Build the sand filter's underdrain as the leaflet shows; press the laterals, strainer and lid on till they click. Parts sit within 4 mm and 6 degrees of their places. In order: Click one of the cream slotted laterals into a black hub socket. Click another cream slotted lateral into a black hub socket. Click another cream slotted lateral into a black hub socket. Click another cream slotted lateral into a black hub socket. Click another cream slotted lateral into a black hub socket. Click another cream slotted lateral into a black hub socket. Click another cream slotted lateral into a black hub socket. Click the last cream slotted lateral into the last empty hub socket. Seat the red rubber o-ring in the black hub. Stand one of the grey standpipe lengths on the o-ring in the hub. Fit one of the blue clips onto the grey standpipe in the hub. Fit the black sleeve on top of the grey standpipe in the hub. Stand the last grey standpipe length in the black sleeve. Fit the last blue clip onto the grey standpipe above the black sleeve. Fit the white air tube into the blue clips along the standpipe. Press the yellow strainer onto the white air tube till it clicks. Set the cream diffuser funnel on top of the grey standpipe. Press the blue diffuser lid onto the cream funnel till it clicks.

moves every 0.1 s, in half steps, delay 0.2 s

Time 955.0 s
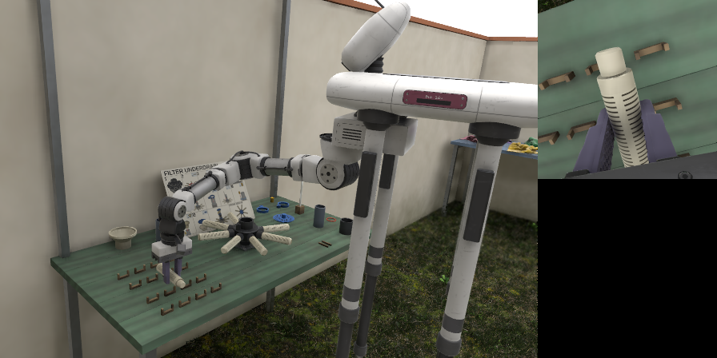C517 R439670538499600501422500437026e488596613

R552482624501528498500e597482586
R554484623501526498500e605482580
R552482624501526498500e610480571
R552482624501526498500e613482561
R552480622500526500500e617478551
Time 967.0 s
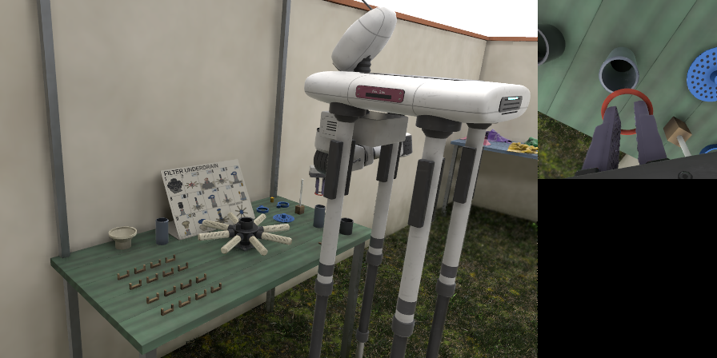C517 R561653703501600501400501496016e630577647

R396510413e465508541
R397508414e453508550
R397508411e443510556
R396506413e433512561
R396506413e416514566
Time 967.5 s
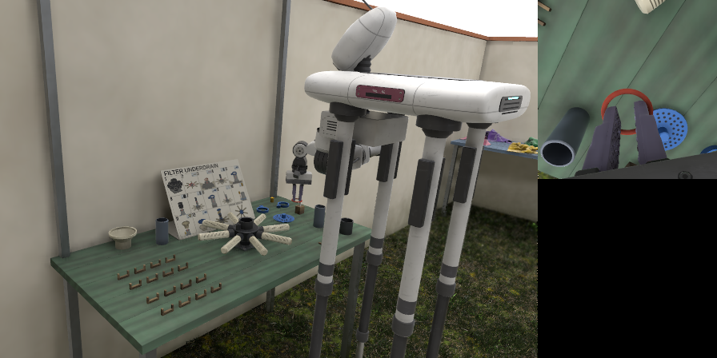C517 R533655680501600502400501496016e619578659

R396506413e404520565
R398506413e393520562
R398508413e377522556
R399506415e368520549
R406508422e370520534
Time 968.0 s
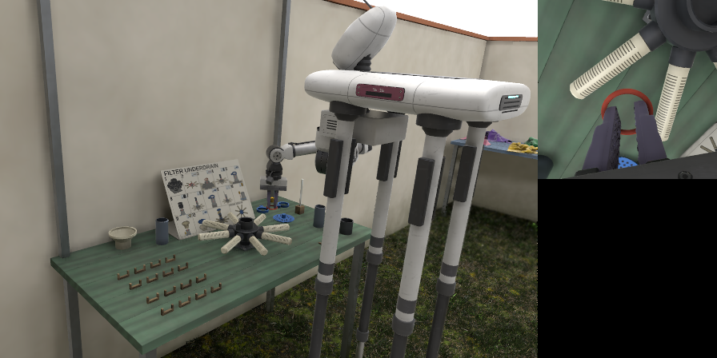C517 R505656657501600502400501496016e591582676

R419504432
R441504448
R462502468
R482500485
hold
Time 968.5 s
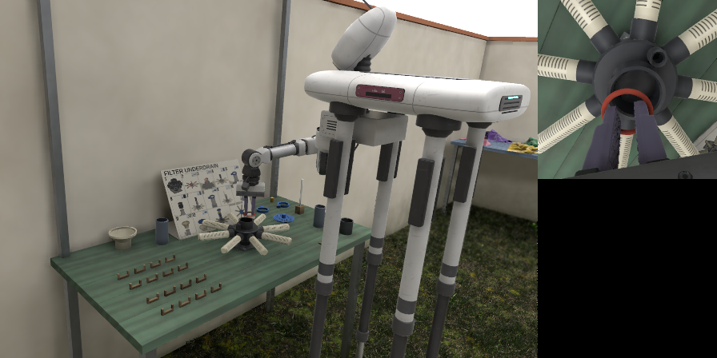C517 R485658640500600502400500496016e564587682

hold
hold
R499514502
R497526503
R497526503
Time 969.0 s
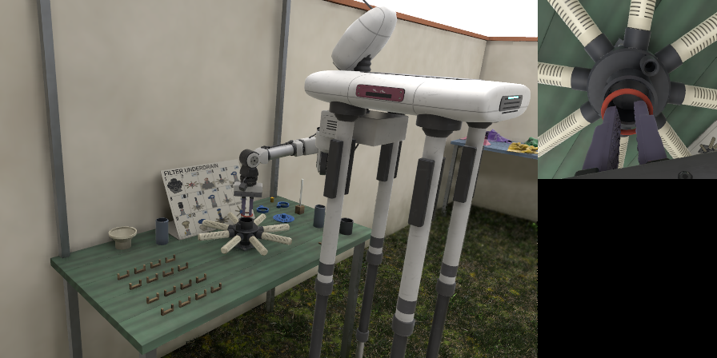C517 R485659640500600501400500496016e564588682

R500520500
R500520500
R500524500
R500528500
R500530500e496510499
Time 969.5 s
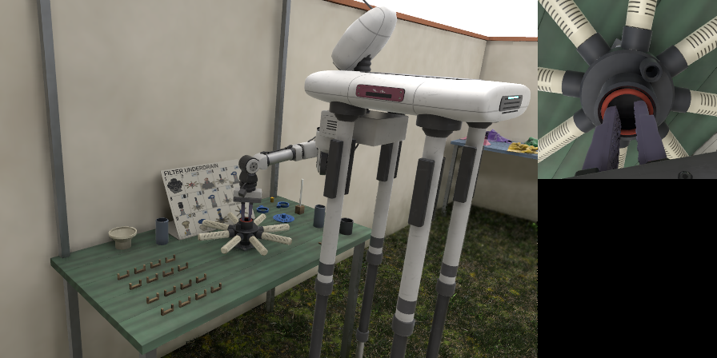C517 R484666640500600501400500496016e563592682

R500524500
R500516500
hold
R500502500
hold
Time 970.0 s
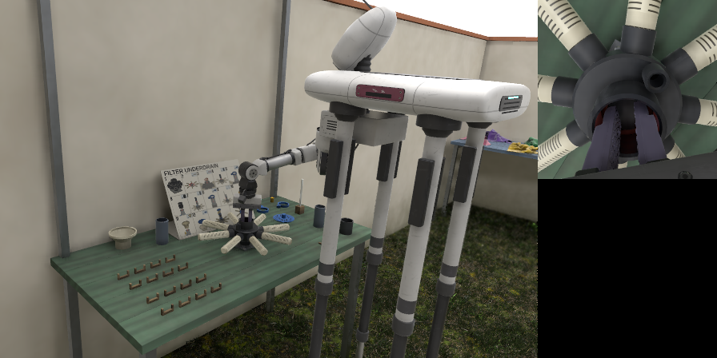C517 R485671640500600501400500496016e562594681

hold
R500500500500500500492
R500498500
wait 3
R500496500
R502478501
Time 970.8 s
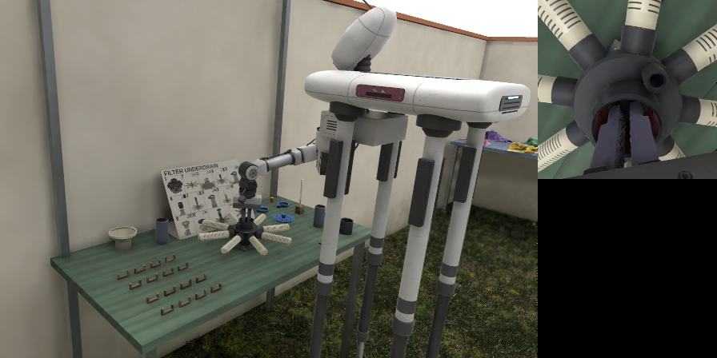C517 R484670640500600502400500496005e562594681

R500458500
R494432501
R483416499e483454502
R457430495e456458503
R427456491500500500540
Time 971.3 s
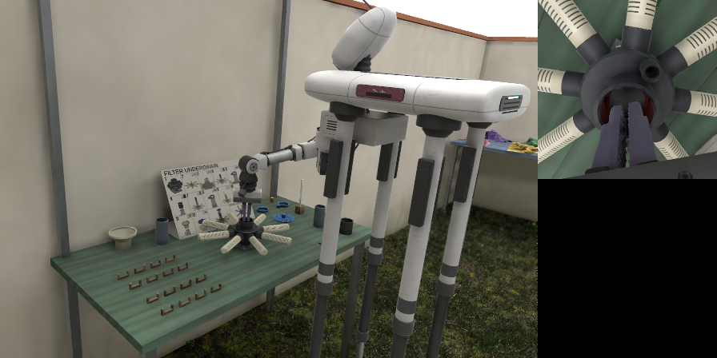C517 R484659640500600502400500496005e562587682

R396486491500500500540
R374506489500500500540
R365516487500500500540e371512473
R365520487500500500540e375514463
R364520488499500502540e381512455
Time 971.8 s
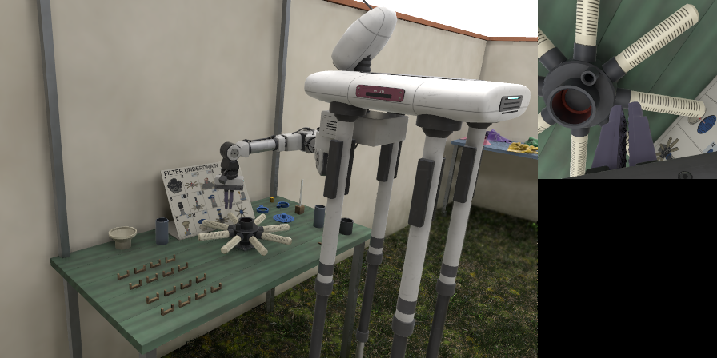C517 R459652638500600501400500497015e535586679

R364520488500500503535
R364520488
R365518487
R377518488e402510424
R393516491e414506423
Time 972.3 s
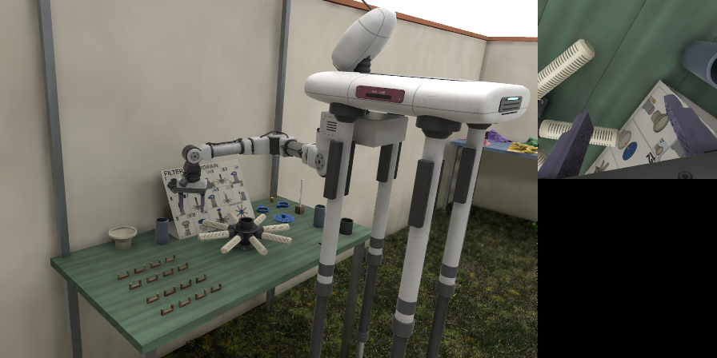C517 R419657634501600501400501497072e504590663

R421512494e438508437
R449510496e461506457
R473504501
hold
R499500502500500500500
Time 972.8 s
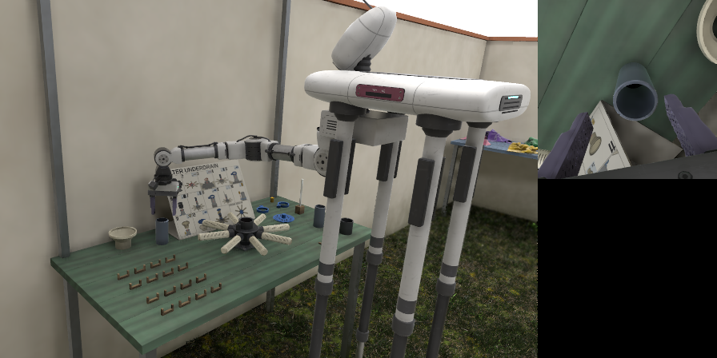C517 R401660632500600501400501497072e489592649

hold
hold
R502516501
R502534501
R500548503
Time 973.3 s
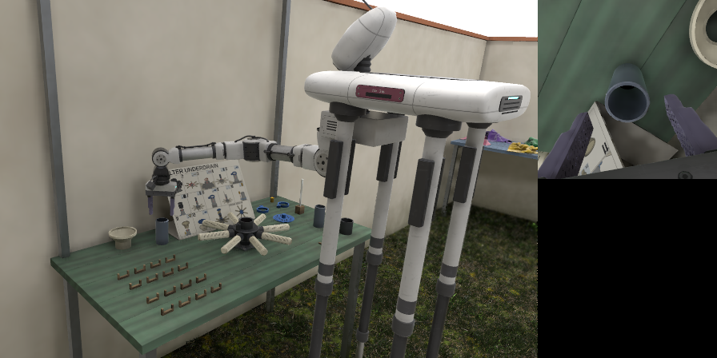C517 R401660632500600501400500497072e489592648

R499550502
R500544500
R501534498500500500471
R500520500
R499508502
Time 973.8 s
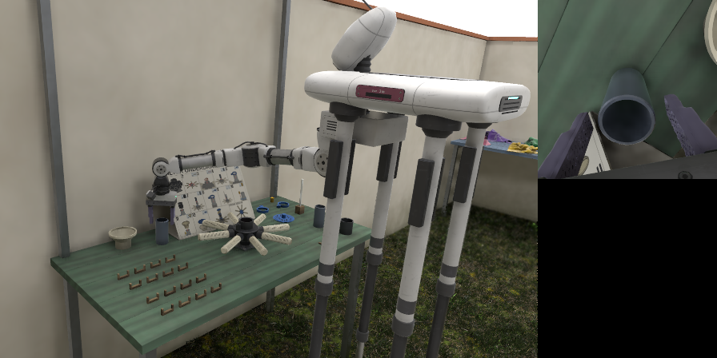C517 R401673632501600501400501496072e488599647

R500502500
hold
hold
hold
hold
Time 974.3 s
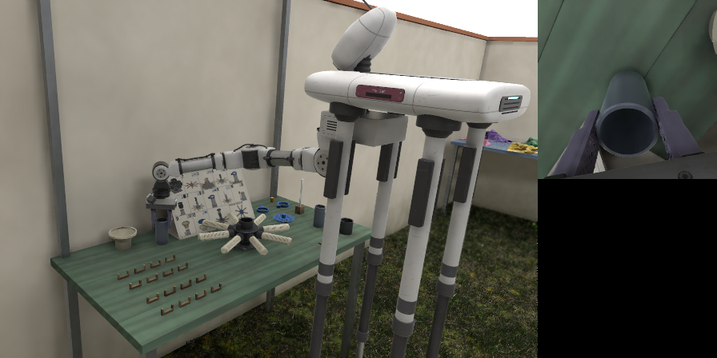C517 R401674633501600501400501496050e488599647

R500500500500500500490
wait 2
R500484500
R503464500e507476511
R516438503e517460527
R533424504
R565428507
R592440509
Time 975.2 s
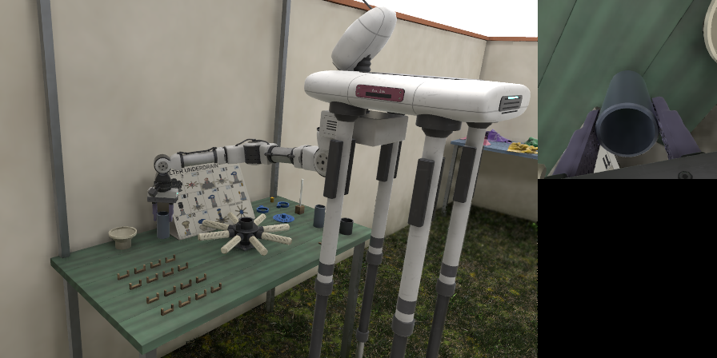C517 R406660633500600501400500496050e492593652

R610452511e588472576
R619460511e593470570
R620462509
R622464510
R620462512
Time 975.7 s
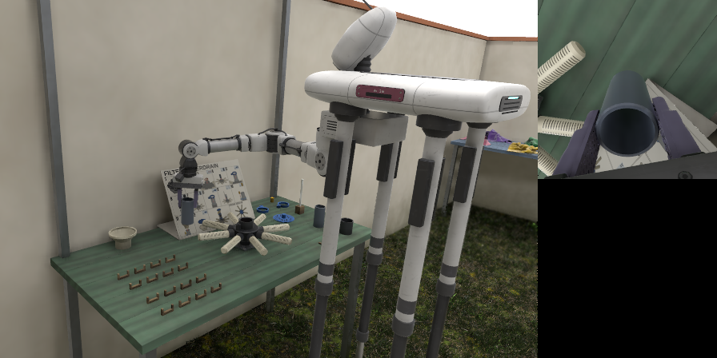C517 R432649635499600501400499497050e515585671

R622464510e606476539
R619464511e605472530
R617462509
R614466510
R606470510
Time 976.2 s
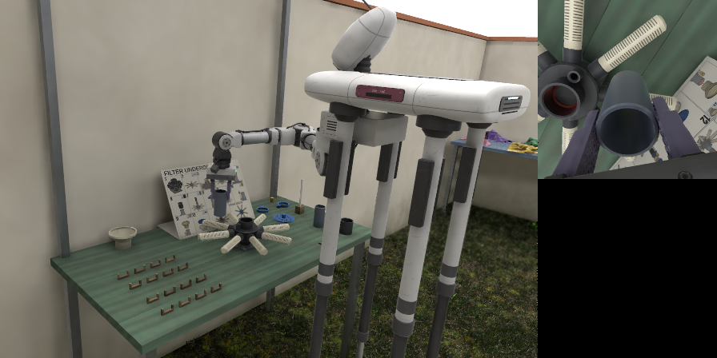C517 R464639638500600501400500497050e544580681

R584488508
R560508506
R534524503e537506500
R514528502
R503518500
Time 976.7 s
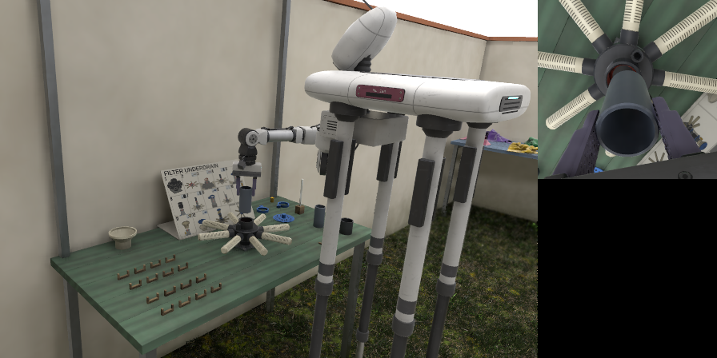C517 R484639640500600501400500497050e564580682

hold
R500500500
hold
R500502500
R500512500
R498524499
R498524499
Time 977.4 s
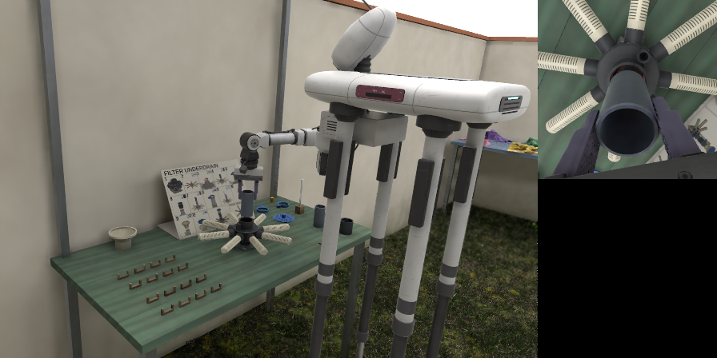C517 R485642640500600501400500497050e564581682

R500520500
R500520500
R500524500
R500526500
R500524500
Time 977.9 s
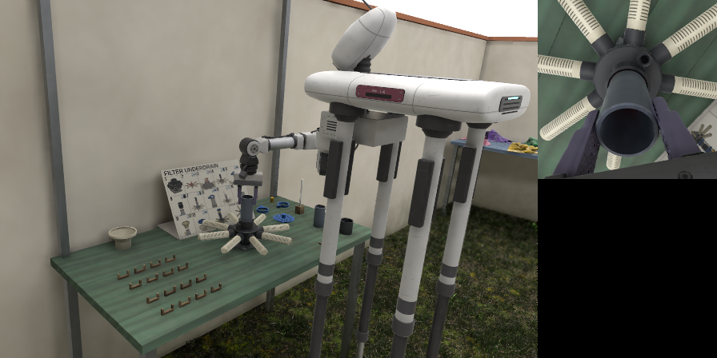C517 R484648640500600501400500497050e564585682

R500520500
R500512500
R500506500
hold
hold
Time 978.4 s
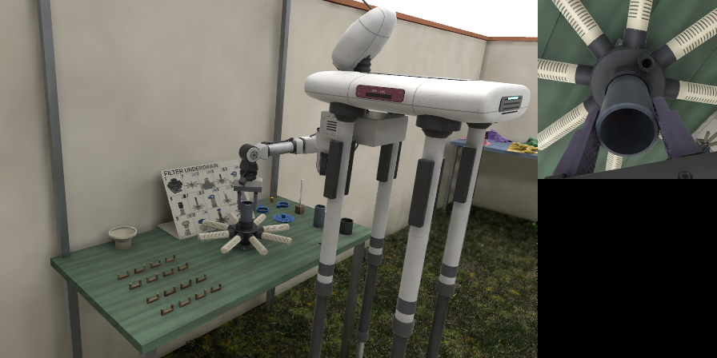C517 R484652640500600501400500497050e564587682

R499502502500500500515
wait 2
R500500500
hold
R500494500
R500478500
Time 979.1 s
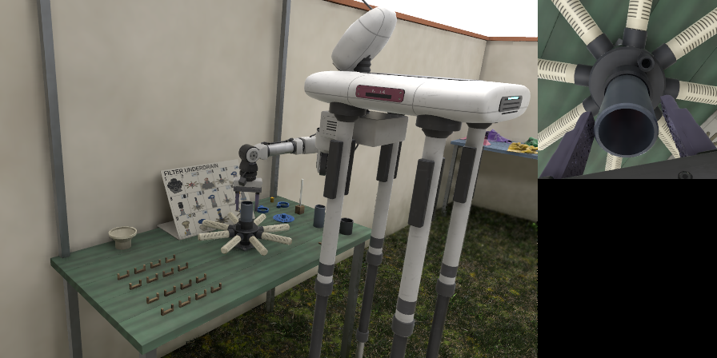C517 R484653640500600501400500497065e564587682

R500460503e503474503
R501444506
R503442513
R506462539500498500500
R510490569500496500520
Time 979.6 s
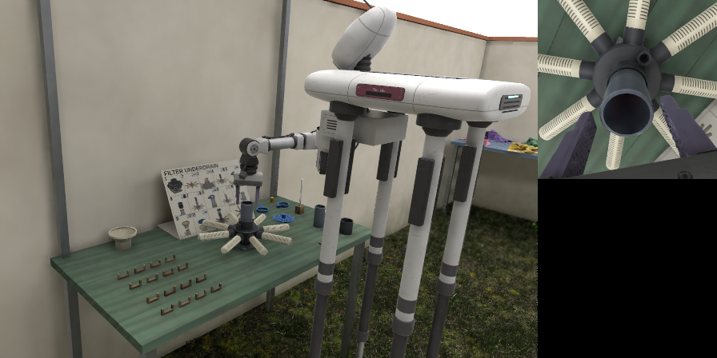C517 R484643641500600501400500497065e565581682

R516510597500496500500e553502492
R518518616500496500500e555502491
R519520628500494500500e552510491
R520522632500494500500e538516492
R519524633500494500500e526514493
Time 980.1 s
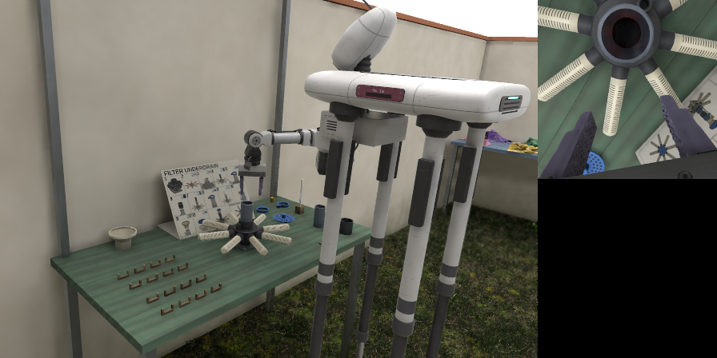C517 R489643667500600500400500492083e578582680

R519524633502494501500e515510497
R518524632e507508501
R520522632503496500500
R519524630503494500500
R516524631502494501500e471512507
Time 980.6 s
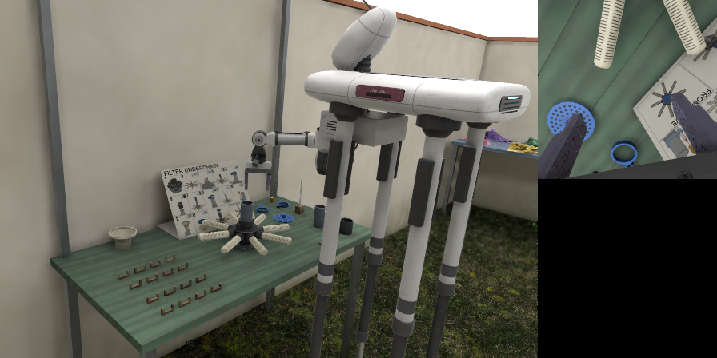C517 R494649699500600500401500488085e582585679

R516532625502494501500e461514509
R516544615503494500500e457520508
R513566594e452538507
R508580575503498500500e456540503
R503590547502498501500e460546501
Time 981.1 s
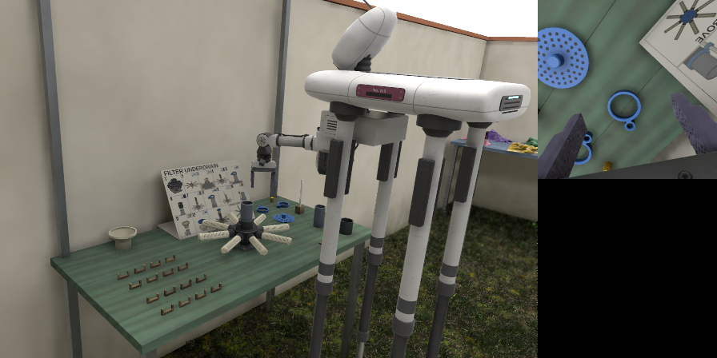C517 R500660734501600500401501483085e572591681

R499590526e467546499
R498572512
R499548502
R498524499
R498508499
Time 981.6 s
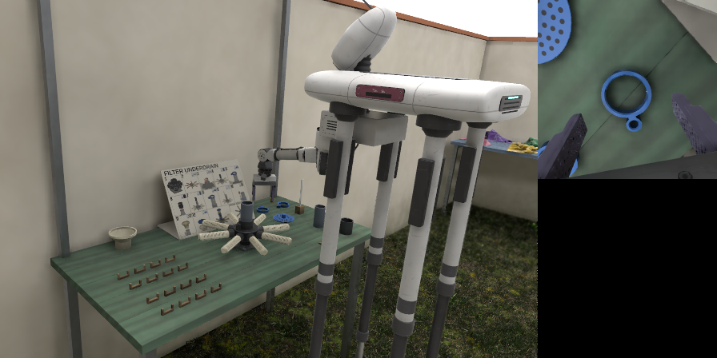C517 R501679741501600500402501482085e565602680

hold
hold
R500520500
R500540503500498500500
R500548503
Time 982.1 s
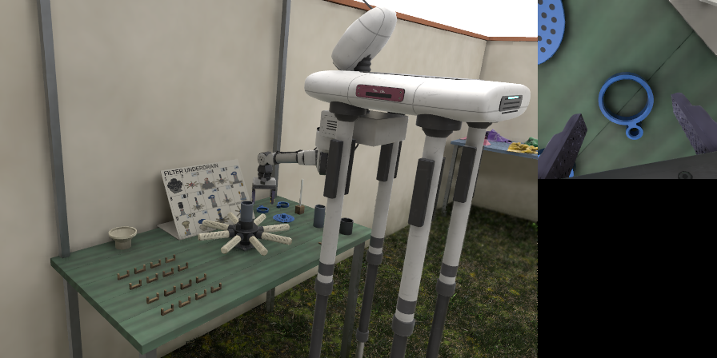C517 R501684741501600500402501482085e564603680

R500540500500500500471
R500526500
hold
R500502500
hold
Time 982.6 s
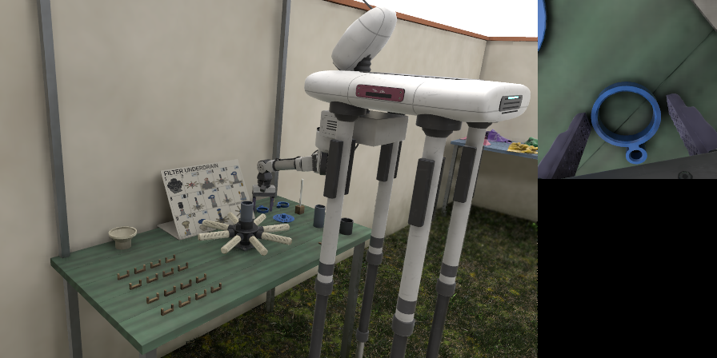C517 R501691741501600500402501481062e562608679

hold
hold
R500500500500500500490
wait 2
R500484500
R500462497500498500500e509476508
R499434492500494500500e521460509
R497414479500486500500e532452508
